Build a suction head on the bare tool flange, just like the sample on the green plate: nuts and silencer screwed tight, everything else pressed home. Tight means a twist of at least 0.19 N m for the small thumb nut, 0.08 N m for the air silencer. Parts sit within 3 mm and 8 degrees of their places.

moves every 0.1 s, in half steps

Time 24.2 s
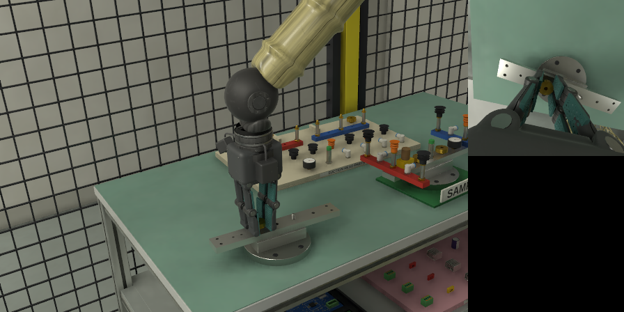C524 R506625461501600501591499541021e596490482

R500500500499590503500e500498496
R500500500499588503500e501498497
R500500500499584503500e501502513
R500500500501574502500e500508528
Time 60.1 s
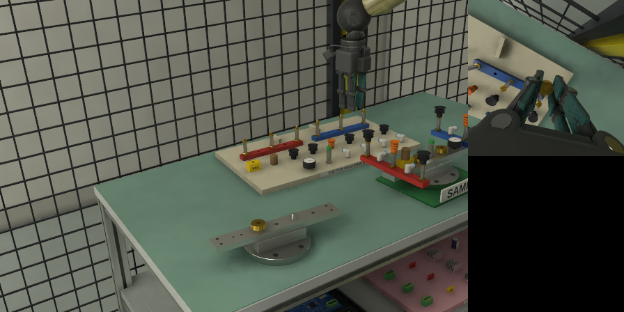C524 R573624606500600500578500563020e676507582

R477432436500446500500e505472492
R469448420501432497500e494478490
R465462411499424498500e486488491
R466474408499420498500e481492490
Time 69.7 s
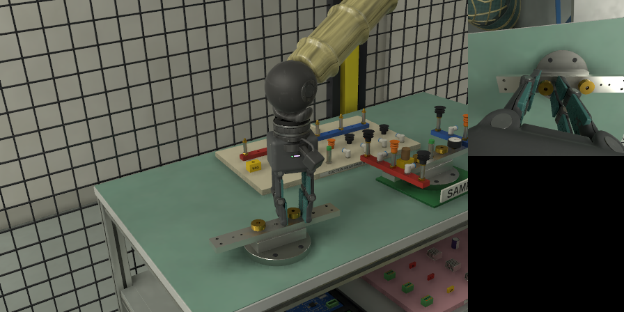C524 R522625469500600499401500485030e608517537

R500500500502396499500
R502502499500396500500e501530514
R499500498500394500500
R502500499500394500500e502524512
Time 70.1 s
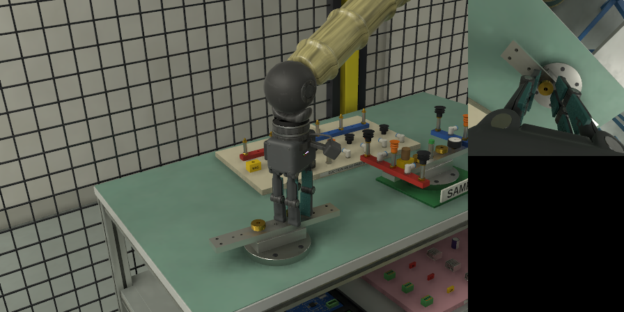C524 R522625469501600499450500414030e608522540

R500498500500402500500e502526512
R500500500500412500500
R500502500500428500500e500514504
R499500498500450500500
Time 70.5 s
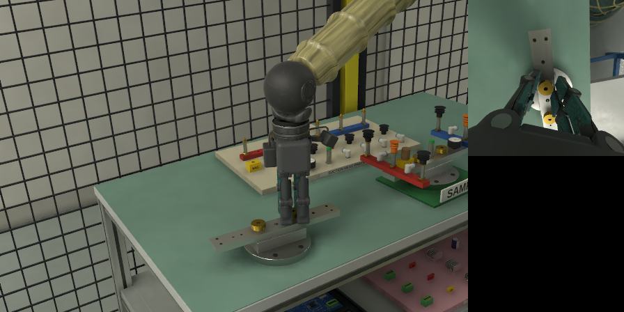C524 R522625469501600500508499400030e608526542

R500498500500470500470
R500498500500486500500
hold
hold
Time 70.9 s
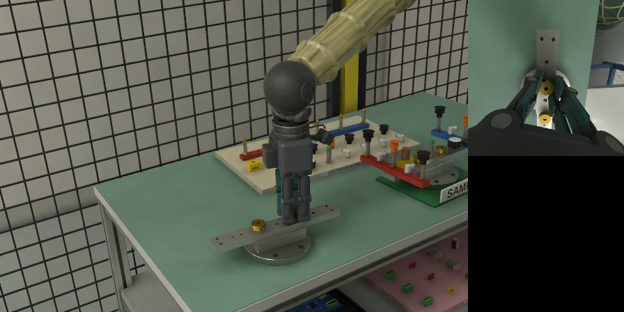C524 R522625469501600500518499402021e608527542

hold
hold
hold
R501500497500528500500e500500500
R501500497500560500500
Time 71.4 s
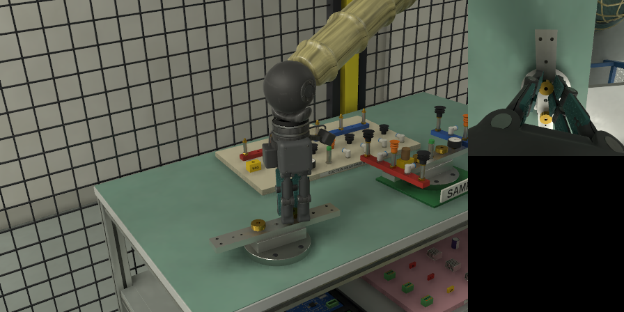C524 R522625469501600500509500400021e608527542

R501500497500582500500e495450476
R499500498500598500500
R499500498500604500500
R500500500500604500500e498470484
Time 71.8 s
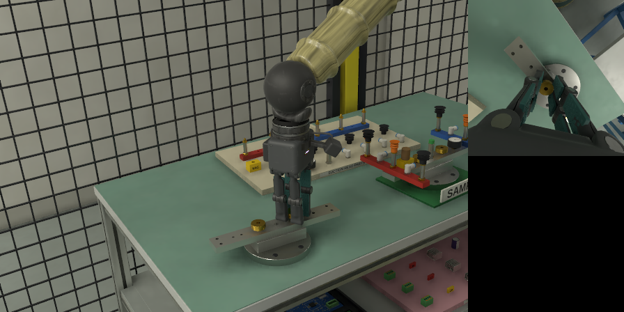C524 R522625469501600499451500413021e608517537

R500500500500604500500
R500500500500604500500e497472482
R499500498500604500500
R499500498500604500500e497466475
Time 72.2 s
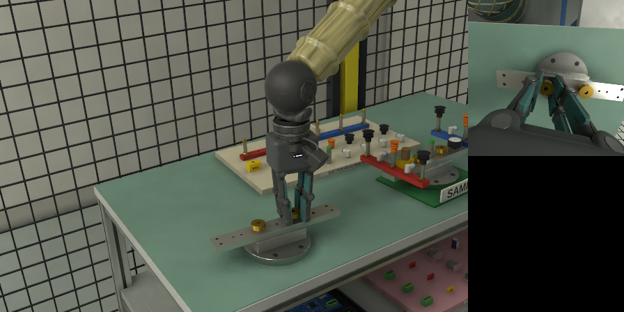C524 R522625469500600499402500482021e607511533

R499500498500606500500
R500500500500606500500e497464471
R500500500500606500500
R500498500500608500500e494462464
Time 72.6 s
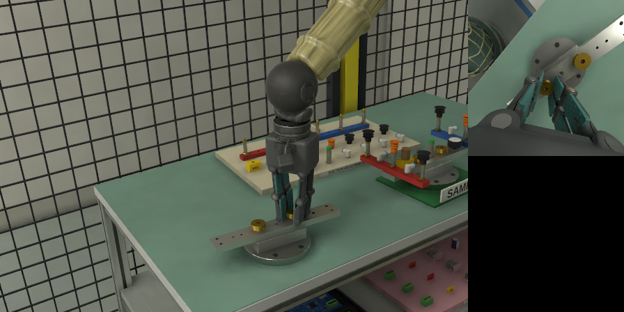C524 R522625469499600499419500559021e606502526

R500498500500608500500
R500498500500610500500e495460455
R500498500500610500500
R500498500500610500500e493460445
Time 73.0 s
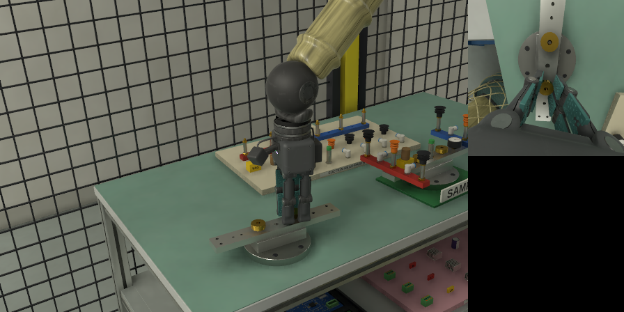C524 R522626469499600500488500599021e605494516

R500498500500606500500
R500498500500596500500e495472455
R500498500500590500500e496480463
R500498500500598500500
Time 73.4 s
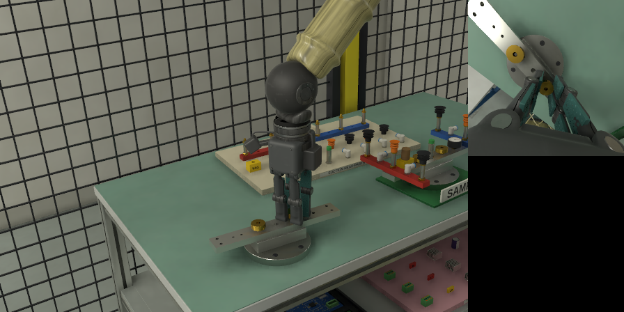C524 R522626469500600500559500581021e604488506

R500498500500606500500e495470438
R500498500501608502500
R500498500500606500500e496474429
R500498500500596500500e497480437
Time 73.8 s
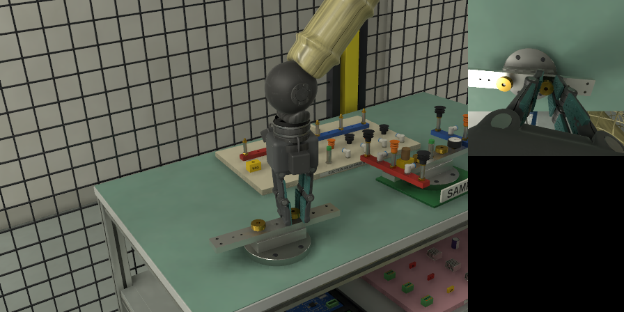C524 R522626469500600500599500513021e603482492

R500498500503580501500e498486456
R498498501502558499500
R498498501500538500514e500498494
R500498500501520502509
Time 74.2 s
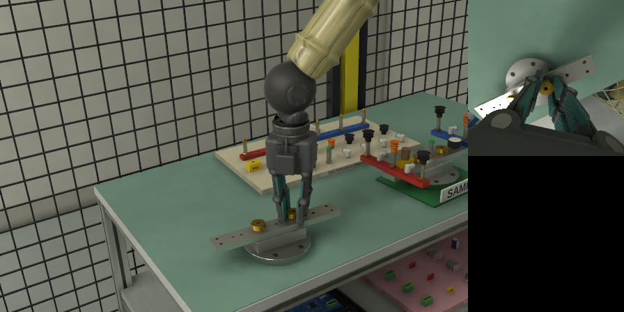C524 R522626469501600500594499467021e602480486

R500498500500504500500
R502500499500472500500
R500500500500440500500e502512544
R500500500500414500500
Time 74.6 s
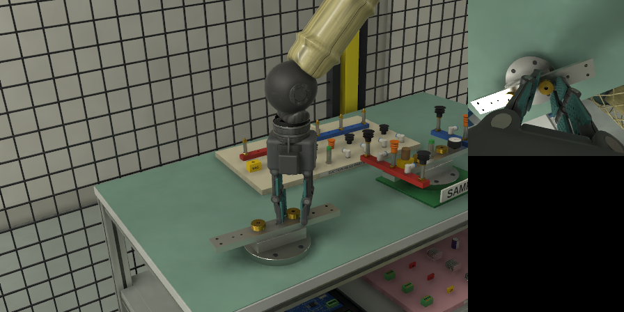C524 R522625469500600501598500478030e603481490

R500500500502398499500e505526567
R502502499502392499500
R500500500500392500500
R500500500500390500500e505536569
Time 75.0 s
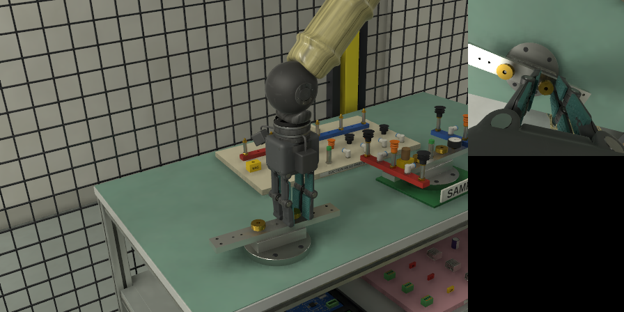C524 R522625469500600501579500561030e604487505

R500500500500390500500
R500500500500392500500e504540561
R500500500502392499500
R500500500502390499500e505544552
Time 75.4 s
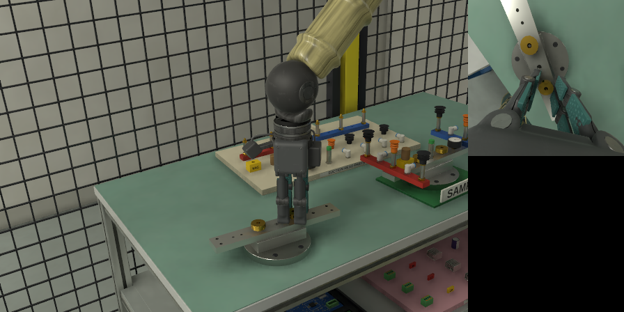C524 R522625469499600500519500598030e605495518

R499500498500390500500
R500502500500390500500e505544545
R502500499500392500500
R502500499500394500500e502540533
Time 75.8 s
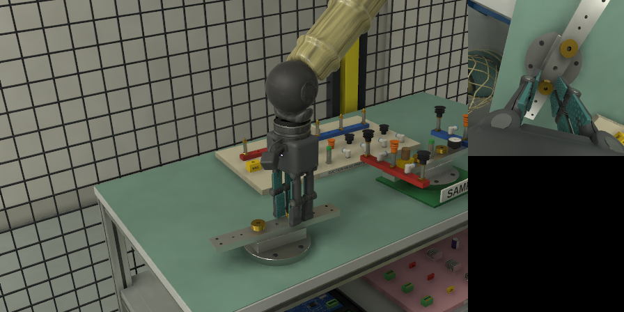C524 R522625469499600500432500574030e606504528

R501502497502394499500
R500502500502396499500e505538530
R499500498500396500500
R500500500500396500500e503536525
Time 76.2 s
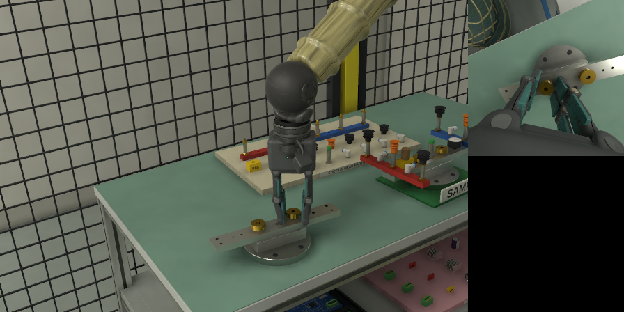C524 R522626469500600499400500503030e607512534

R500500500500396500500
R501500497500396500500e503532518
R500500500500396500500
R500500500500396500500e501530514
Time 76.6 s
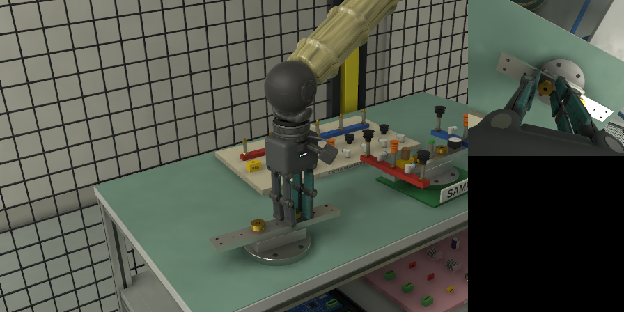C524 R522625469500600499427500431030e608519538

R500500500500396500500
R502502499502400499500e502522510
R501500497502412499500
R499500498500432500500e504516509
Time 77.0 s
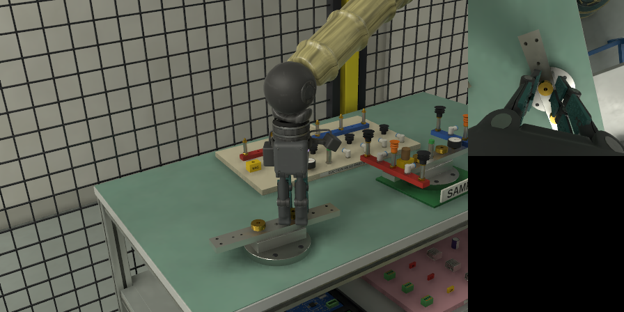C524 R522626469501600500485500401030e608524540

R500498500500452500500
R500500500500472500470
R500500500500488500500
R500500500500496500500
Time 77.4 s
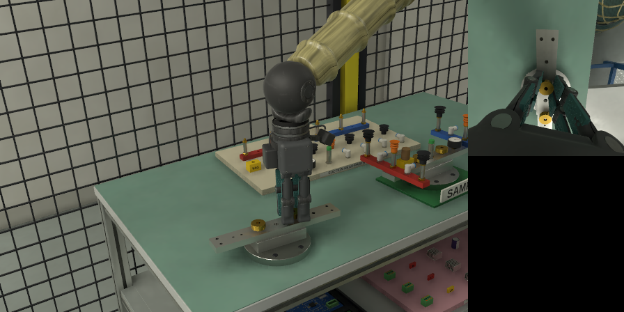C524 R522625469501600500517500401022e608525541

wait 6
R500502500
hold
hold
R500502500500528500500e500500500
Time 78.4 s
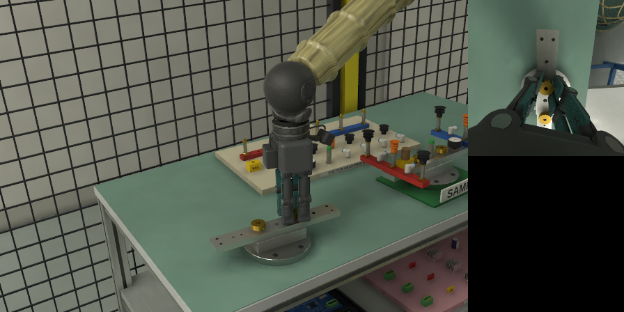C524 R522625469501600500517500402021e608525541

R500502500500560500500
R500502500500584500500e494450474
R500502500500598500500
R500502500500604500500
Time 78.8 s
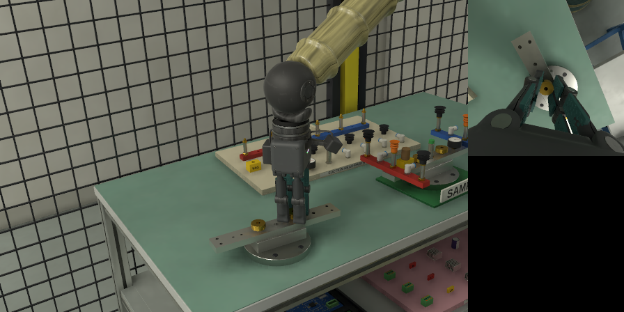C524 R522625469501600499461500408021e607517537

R500502500500606500500e498466479
R500502500500606500500
R500502500500604500500e498466477
R500502500500604500500e498468479
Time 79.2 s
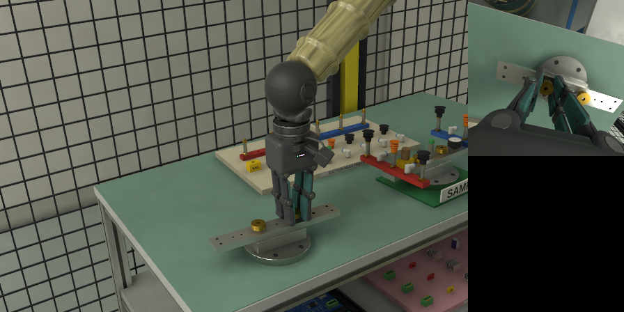C524 R522625469500600499407500464021e607510532

R500502500500606500500
R500502500500606500500e496462467
R500500500500608500500
R500500500500610500500e496460461
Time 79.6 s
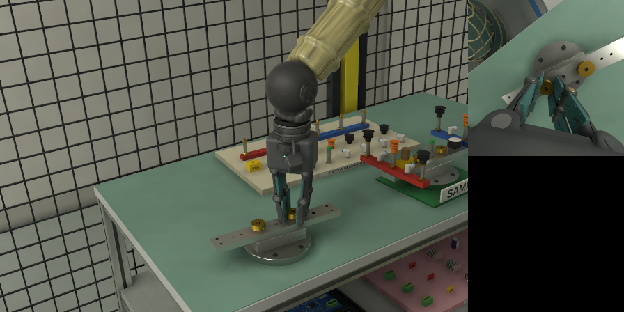C524 R522626469500600499405500533021e606502525

R500500500500610500500
R500500500500610500500e494460451
R500500500500610500500
R500500500500604500500e493462445
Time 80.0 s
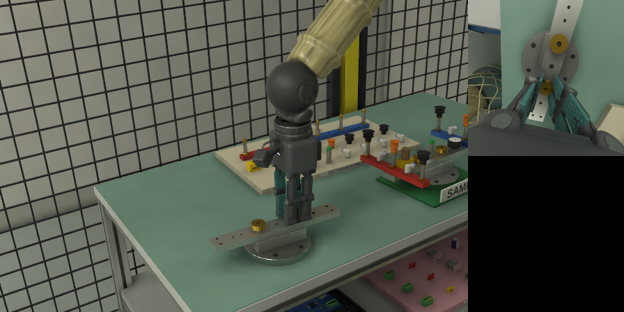C524 R522626469499600499461500592021e605493515

R498500501502594499500e495470453
R498500501502592499500e496478461
R498500501500598500500
R498500501500606500500
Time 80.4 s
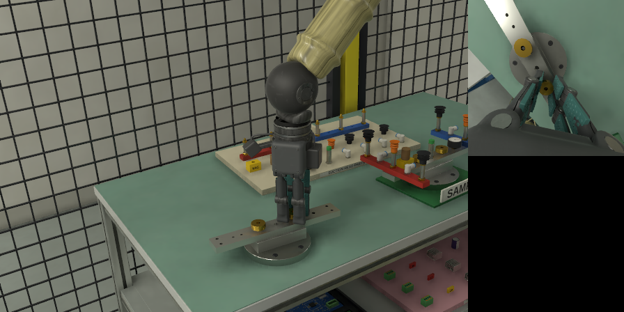C524 R522626469500600500542500591021e604487505

R498500501500610500500e495468431
R498500501500610500500
R499500503500610500500e495476427
R499500503503606501500e497482437
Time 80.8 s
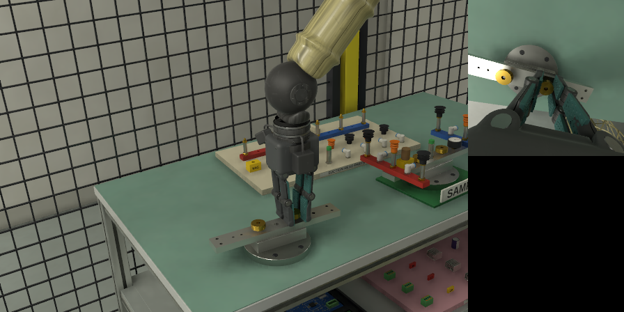C524 R522626469500600500595500530020e603481490

R499500503503594501500e499492470
R499500503500578500500e499500496
R499500503500556500500e500502506
R499500503500536500515
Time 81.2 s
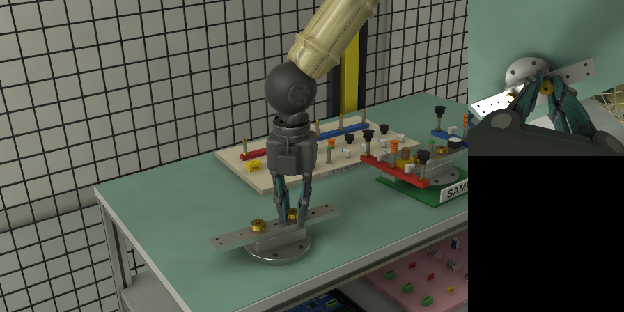C524 R522626469501600500596500472020e602480487

R498500501500518500509
R500500500500500500500
R502500499500468500500
R500498500500438500500e503510542
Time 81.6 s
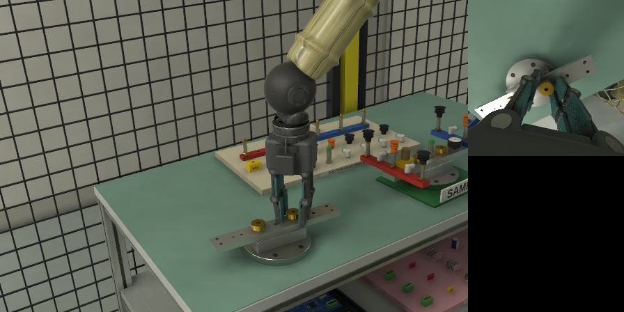C524 R522626469501600500595499468030e603481488

R500500500502412499500e504518559
R500500500502398499500
R502502499500392500500e506530571
R500500500500390500500
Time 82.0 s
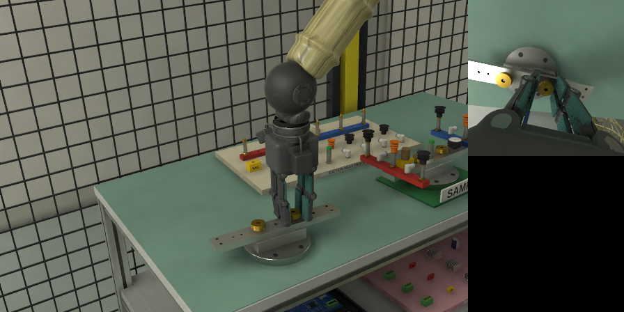C524 R522626469500600501589500545030e603485502

R500500500500390500500e505536567
R500500500500390500500
R500500500500392500500e506540560
R499500498500392500500
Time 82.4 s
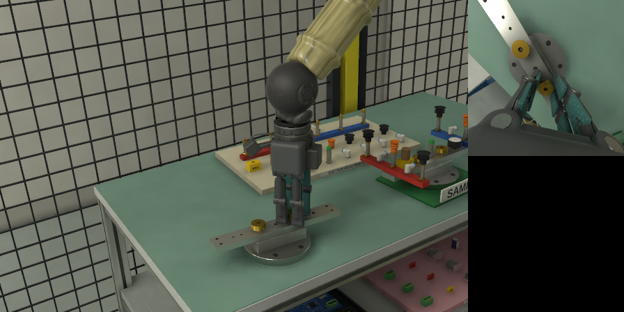C524 R522626469499600500527500596030e605493516

R500500500500392500500e505544552
R502500499502392499500
R502502499502390499500e504542543
R499500498500390500500
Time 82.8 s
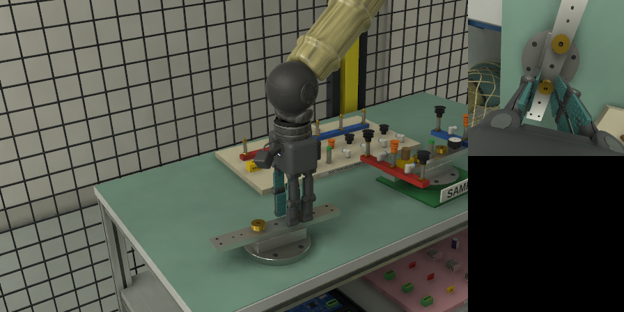C524 R522626469499600500456500590030e606502526

R500500500500394500500e504544537
R502502499500396500500
R502502499500396500500e505536528
R499500498500396500500
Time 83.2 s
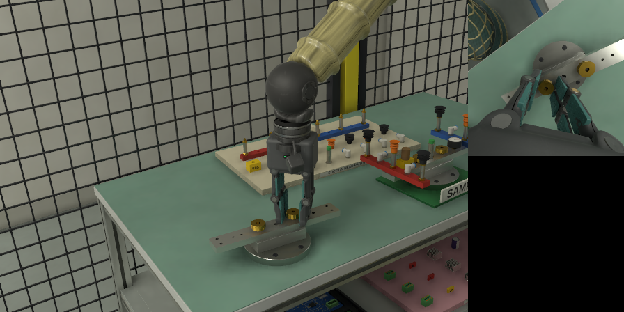C524 R522626469500600499405500531030e607511533

R500500500500396500500e502534521
R500500500500396500500e501534519
R499500498500396500500e503532518
R500500500500396500500
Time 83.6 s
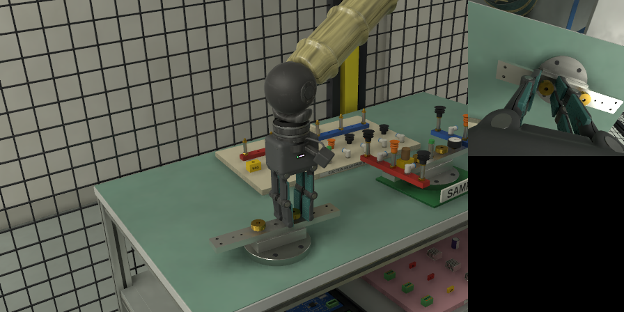C524 R522626469500600499416500446030e608518537

R502500499502396499500e501528513
R502500499501396502500
R500502500500402500500e502524512
R499500498500414500500
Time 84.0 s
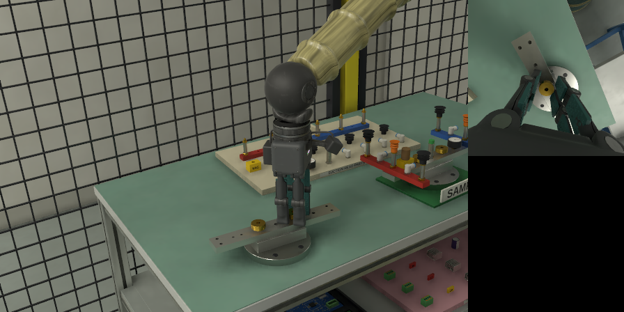C524 R522626469501600500478500402030e608523540

R499500498500434500500e500518506
R500500500500454500470
R500500500500472500500
R500498500500488500500
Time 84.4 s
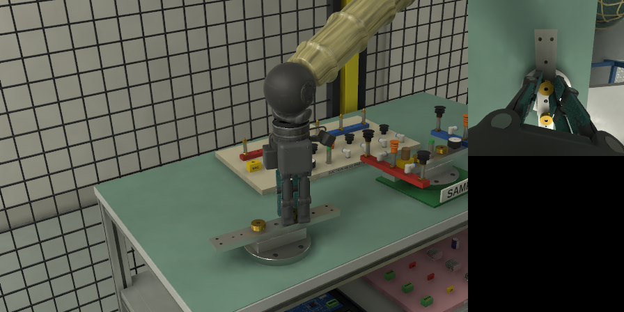C524 R522626469501600500514499401023e608526541

hold
hold
R500500500500528500500
R500500500500560500500
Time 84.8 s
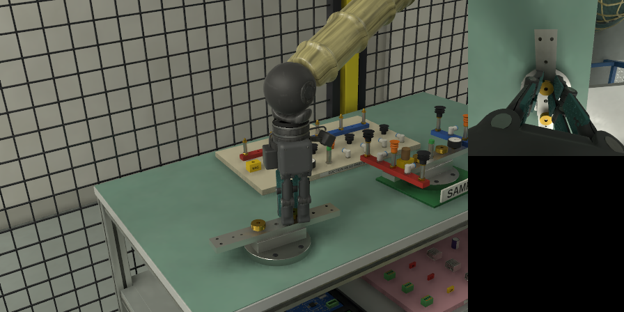C524 R522626469501600499509499400020e608525541

R500500500500582500500e495452476
R500500500500596500500
R500500500500604500500
R500500500500606500500e499466481
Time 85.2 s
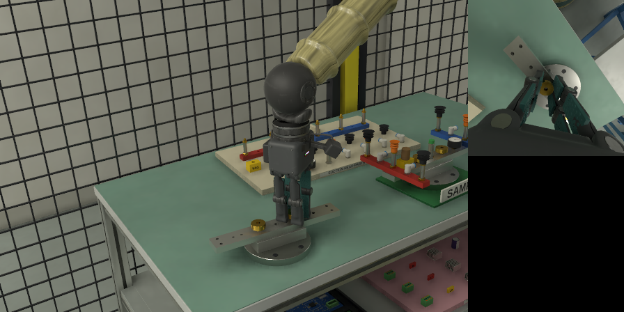C524 R522626469501600499452499412020e607515536

R500498500500606500500
R500498500500604500500e498466477
R500498500500604500500e498468477
R500498500500604500500
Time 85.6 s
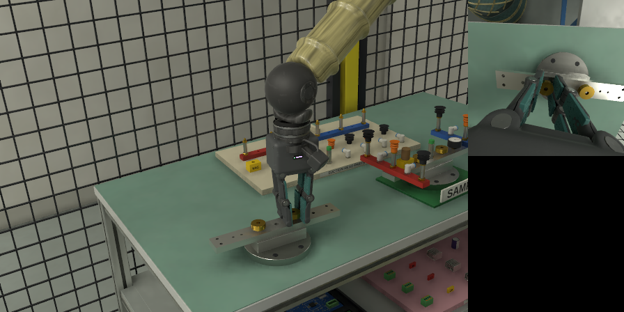C524 R522626469500600499404500473020e607508531

R500498500500606500500e496462467
R500498500500608500500
R500498500500610500500e496460461
R500498500500610500500
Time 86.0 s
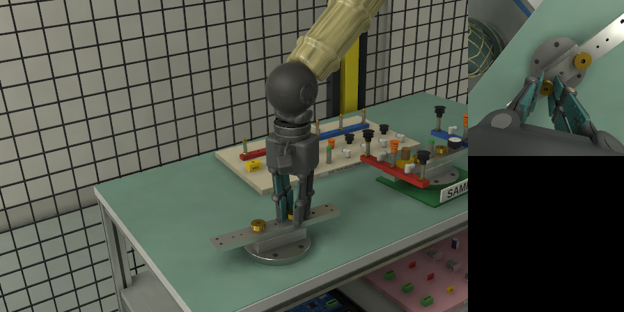C524 R522626469499600499420500560020e606500523

R500498500500610500500e494458453
R500498500500610500500
R500498500500604500500e494462446
R500498500501596502500e496468452
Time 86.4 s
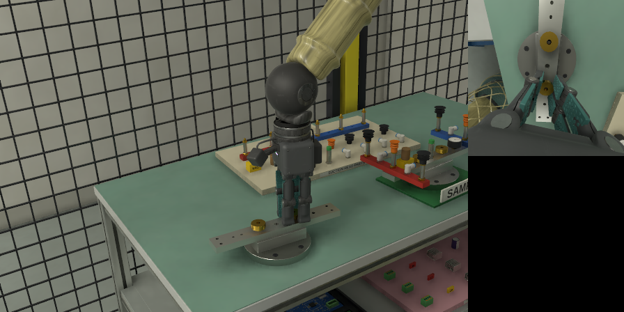C524 R522626469500600500480500598020e604491512

R500498500501592502500e497476460
R500498500500598500500
R500498500500606500500e496468439
R500498500501610502500
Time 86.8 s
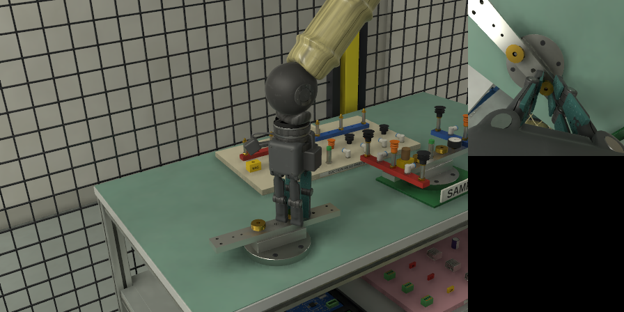C524 R522626469500600500559500580020e603486502

R500498500501610502500
R500498500500610500500e495476427
R500498500500606500500e496482439
R498498501500594500500e498492473
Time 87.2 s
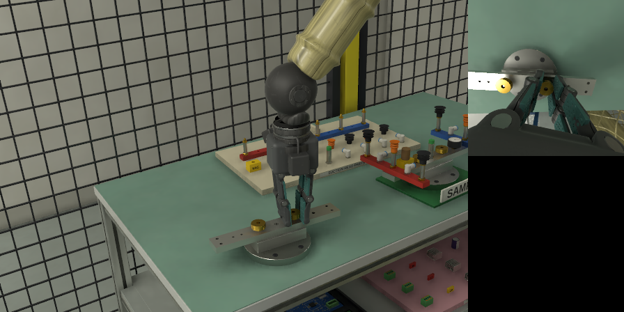C524 R522626469500600500599500511020e602480487

R498498501502578499500e500500500
R498498501500556500500e501502508
R498498501500536500515e502498499
R498498501500518500510
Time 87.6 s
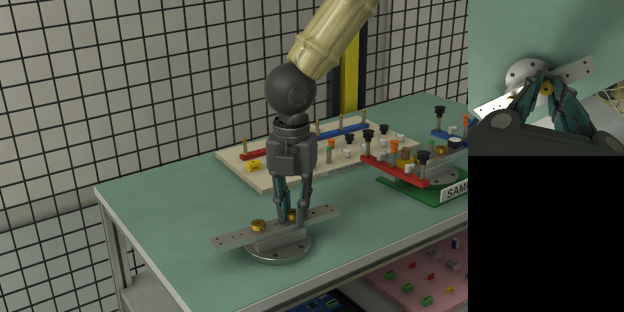C524 R522626469501600500594499466021e602480486

R500498500500500500500
R503500501500470500500
R500500500500438500500e504512543
R500500500500412500500
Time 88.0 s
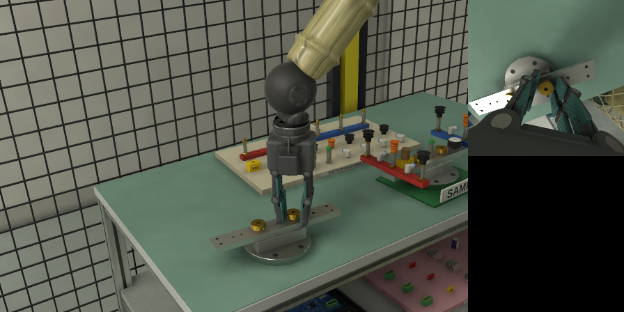C524 R522626469500600500599500487030e603481491

R500500500500396500500e505524569
R502500499502392499500e505530573
R500500500502390499500
R500502500500392500500
